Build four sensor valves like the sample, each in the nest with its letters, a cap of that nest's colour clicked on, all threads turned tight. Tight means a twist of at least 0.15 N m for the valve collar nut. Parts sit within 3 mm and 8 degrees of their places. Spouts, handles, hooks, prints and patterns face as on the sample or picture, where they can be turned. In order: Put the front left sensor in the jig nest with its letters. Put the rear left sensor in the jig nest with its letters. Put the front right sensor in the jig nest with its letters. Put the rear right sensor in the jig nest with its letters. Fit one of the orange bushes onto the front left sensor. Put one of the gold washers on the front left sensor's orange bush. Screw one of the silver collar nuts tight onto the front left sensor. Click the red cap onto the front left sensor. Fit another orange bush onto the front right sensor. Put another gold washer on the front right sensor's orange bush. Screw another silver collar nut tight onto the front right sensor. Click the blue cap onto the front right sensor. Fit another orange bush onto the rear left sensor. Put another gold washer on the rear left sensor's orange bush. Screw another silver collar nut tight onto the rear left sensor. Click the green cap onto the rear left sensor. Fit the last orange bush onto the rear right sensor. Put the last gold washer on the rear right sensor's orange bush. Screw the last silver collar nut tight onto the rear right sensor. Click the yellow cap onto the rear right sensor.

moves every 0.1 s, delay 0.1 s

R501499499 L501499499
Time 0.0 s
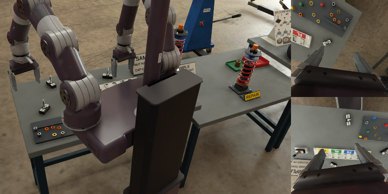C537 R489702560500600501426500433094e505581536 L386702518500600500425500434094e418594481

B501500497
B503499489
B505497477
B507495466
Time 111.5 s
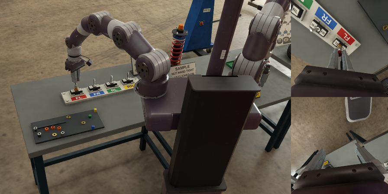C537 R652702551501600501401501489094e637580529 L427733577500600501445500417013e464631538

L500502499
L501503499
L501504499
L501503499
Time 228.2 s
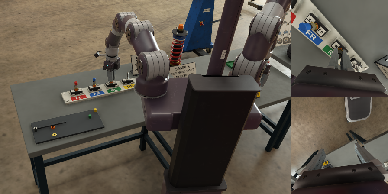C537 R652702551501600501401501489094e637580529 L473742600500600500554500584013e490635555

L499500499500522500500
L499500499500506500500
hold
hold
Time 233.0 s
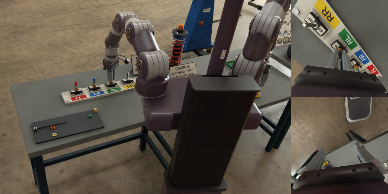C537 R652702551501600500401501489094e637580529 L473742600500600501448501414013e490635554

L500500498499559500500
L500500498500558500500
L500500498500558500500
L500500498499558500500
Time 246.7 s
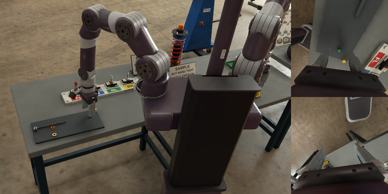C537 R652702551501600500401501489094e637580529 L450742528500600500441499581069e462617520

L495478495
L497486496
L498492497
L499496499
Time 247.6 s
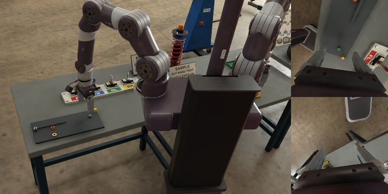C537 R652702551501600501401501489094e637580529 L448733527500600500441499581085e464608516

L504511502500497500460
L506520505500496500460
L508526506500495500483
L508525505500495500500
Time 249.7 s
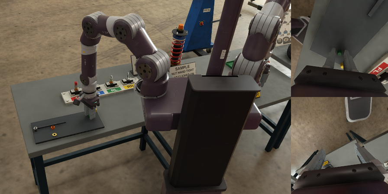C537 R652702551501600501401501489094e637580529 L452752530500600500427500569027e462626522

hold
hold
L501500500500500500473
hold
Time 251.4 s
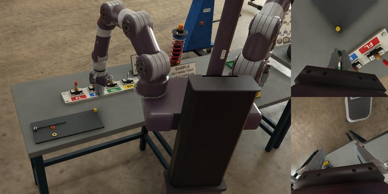C537 R652702551501600500401501489094e636580529 L462739562499600500409499543013e477618538

L513486552501482500500
L513487551501483500500
L513487550501484499500
L513488547501486499500
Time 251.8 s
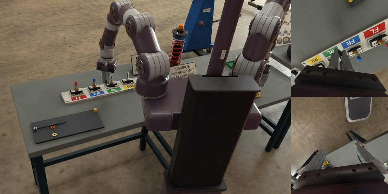C537 R652702551501600501401501489094e636580529 L468734581499600500402499521013e486619546

L511492539501491500500
L508497529501495500500
L504502516
L501505505
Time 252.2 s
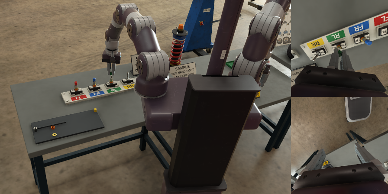C537 R652702551501600501401501489094e636580529 L473731598500600500400500506013e491624552

L500504500
L500501499500500500500
hold
hold
hold
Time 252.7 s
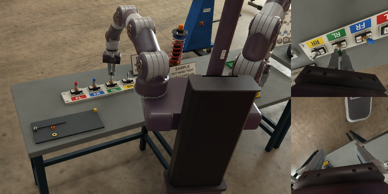C537 R652702551501600501401501489094e637580529 L473733600500600501400500505013e491627553

L499500499
L499501499
L500501499
L500502499
L500504499
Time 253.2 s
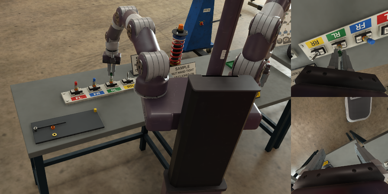C537 R652702551501600501401501489094e637580529 L473734600500600500400500506013e491627553

L500504499
L500503499
hold
hold
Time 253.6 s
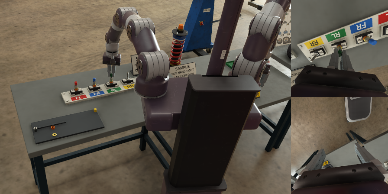C537 R652702551501600501401501489094e636580529 L473735600500600500400500506013e491629554

hold
L500502499
L500505499
L500508499
L500510499
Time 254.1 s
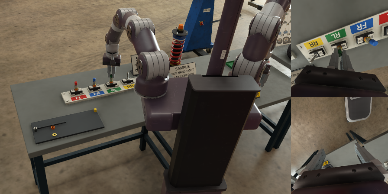C537 R652702551501600501401501489094e636580529 L473737600500600500400500506013e491630554

L500513499
L500516499
L500517499
L500518499
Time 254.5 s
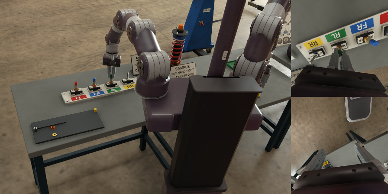C537 R652702550500600501401500489094e637580529 L473737600499600501400499505013e491631554

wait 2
L500514499
L500509499
L500504499
L500501499
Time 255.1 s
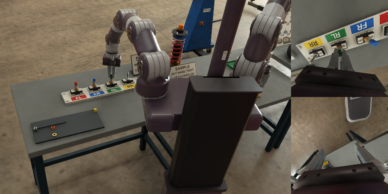C537 R652702551500600501401501489094e636580529 L473737600499600501400499505013e491631554

L500498499
L500497499
hold
hold
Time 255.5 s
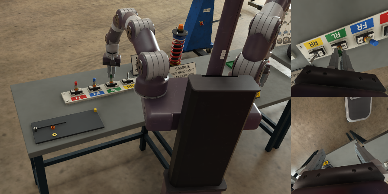C537 R652702552501600500401501489094e636580529 L473737600500600500400500505013e491630554

hold
hold
hold
L500500499
L500501499
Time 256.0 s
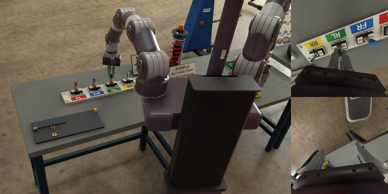C537 R652702551501600501401501489094e636580529 L473736600500600500400500506013e491630554

hold
L500499499500500500514
hold
hold
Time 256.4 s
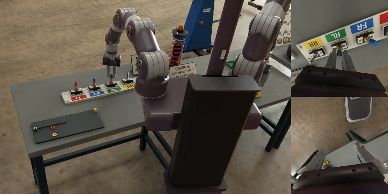C537 R652702551501600501401501489094e636580529 L473737600500600500400500506022e491630554

hold
L500499498
L499492497
L497484494
L491483483
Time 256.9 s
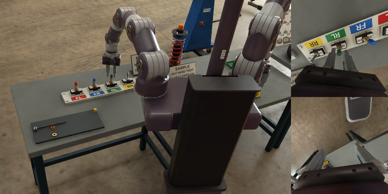C537 R652702551501600500401501489094e636580529 L473735600500600501400500506027e491629553

L484488471500498500500
L478497460500496500500
L473505454500495500500
L471508452499494500500
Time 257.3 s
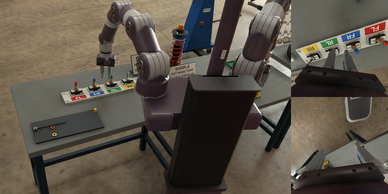C537 R652702551501600500401501489094e637580529 L466731589500600501400500503027e486620548

L472508452499492500500
L472508452500491500500
L472509451500491500500
L472508452499491501500
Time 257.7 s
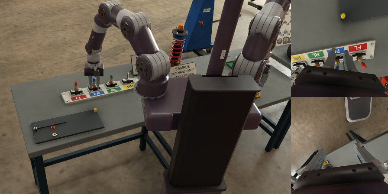C537 R652702551501600500401501489094e637580529 L453735569500600501400500491027e475618539

L472508452499491501500
L472508452499491500500
L472508451499491500500
L472508451500491501500
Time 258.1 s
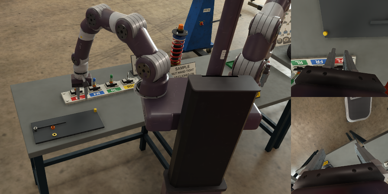C537 R652702551501600501401501489094e637580529 L438739547500600501403500477027e465619528

L472508452500491501500
L472508452499491501500
L472508452499492501500
L472508452499493500500
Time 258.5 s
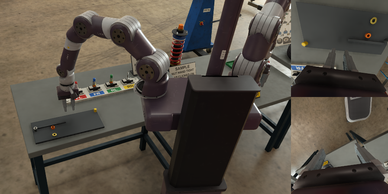C537 R652702551501600501401501489094e637580529 L426743527500600501407500464027e455622514

L472507454500493500500
L477507461500495501500
L482506469499497501500
L490505481
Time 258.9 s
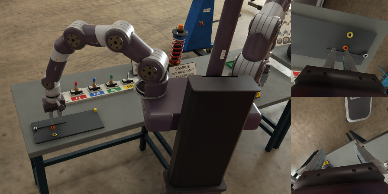C537 R651702551501600501401501489094e637580529 L414746509500600501410500456027e448627501

L496505492
L498503498
hold
hold
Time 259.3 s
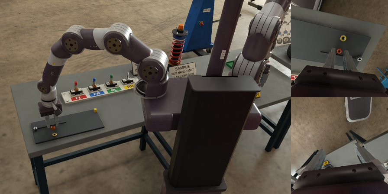C537 R651702551501600501401501489094e637580529 L412748506500600500410500455027e447630498

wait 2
L501499499
hold
L502499500
L502499500
hold
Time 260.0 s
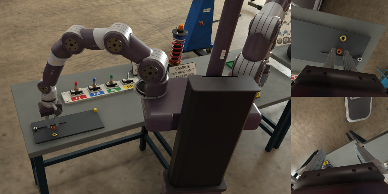C537 R651702551501600501401501489094e637580529 L412748506500600500410500455027e447630498

hold
L501502500
L501505500
L501508500
L501510499
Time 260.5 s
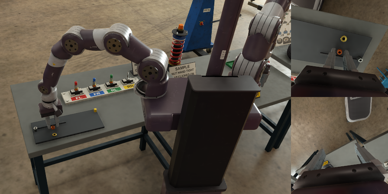C537 R652702551501600501401501489094e637580529 L412750506500600500410500455027e446632498

L500508499
L500505500
L501502500
hold
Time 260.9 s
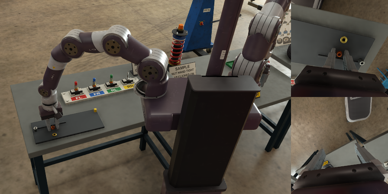C537 R651702551501600501401501489094e637580529 L412753506500600500410500455027e446635498

hold
L501499500500500500473
hold
L500499499
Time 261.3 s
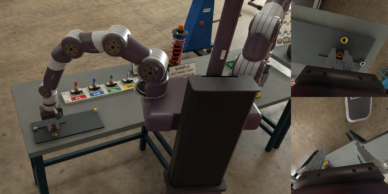C537 R652702551501600501401501489094e637580529 L412754506500600500410500455015e446635498

hold
L501498500
L503492502
L506485506
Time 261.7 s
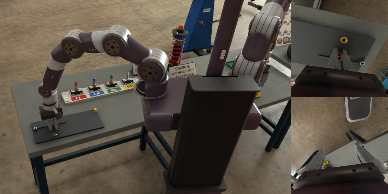C537 R651702551501600501401501489094e637580529 L412753506500600500410500455015e446635498

L514484517
L523486529
L529489538
L532491542
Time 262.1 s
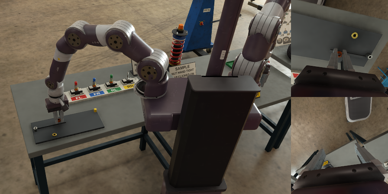C537 R651702551501600501401501489094e637580529 L419747515499600500410499455015e449628504

L534492543
L534492543
L534492544
L533492544
